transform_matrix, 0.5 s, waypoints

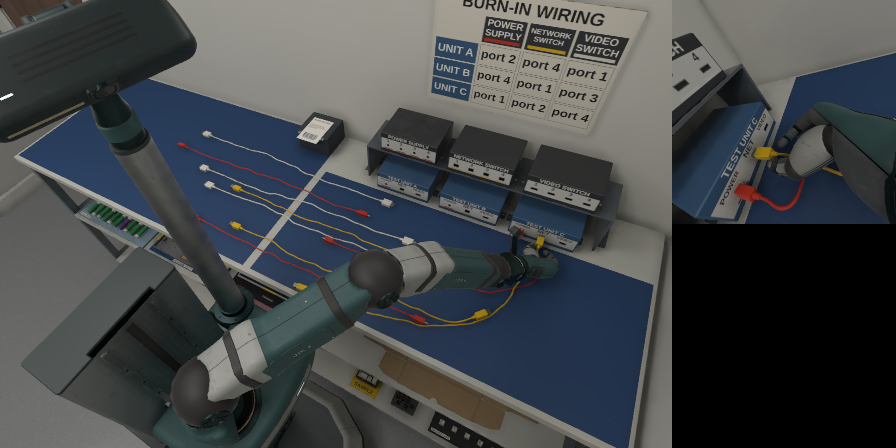R 485 705 887, -14 86 -48, 97 3 -24, 10, tips 15 29 124, 15 65 126, 6 42 73. Base. Camera 420 -37 1819, -38 49 -78, 86 51 -10
matrix: 0.197 0.970 -0.145 0.485 0.502 0.027 0.864 0.705 0.842 -0.243 -0.482 0.887; gripper: 0.010; thumb: 0.015 0.029 0.124; index: 0.015 0.065 0.126; middle: 0.006 0.042 0.073
base: 0.000 0.000 0.000

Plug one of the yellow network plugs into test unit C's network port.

matrix: 0.195 0.970 -0.146 0.482 0.503 0.029 0.864 0.708 0.842 -0.242 -0.482 0.885; gripper: 0.000; thumb: 0.015 0.036 0.124; index: 0.016 0.055 0.126; middle: 0.006 0.043 0.074
